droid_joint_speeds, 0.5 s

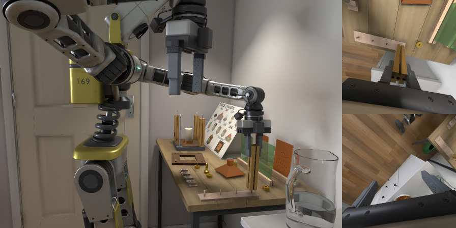R joints 42 113 -23 116 -65 101 -138, 268 -442 1182, 0 0 -100, 44 90 0, 110. L joints 77 -14 -84 34 -100 78 147, 540 -96 940, 2 -13 -99, 98 18 0, 28. Torso joints 484. Base. Camera 232 -939 1199, 1 99 -14, 100 0 2

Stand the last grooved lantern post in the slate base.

[0.00, 0.00, -0.01, 0.00, 0.00, 0.00, 0.00, 0.00, 0.11, 0.71, 0.07, 1.15, 0.06, 0.23, 0.41, 0.87, 0.000, 0.000, 0.000, 0.000]
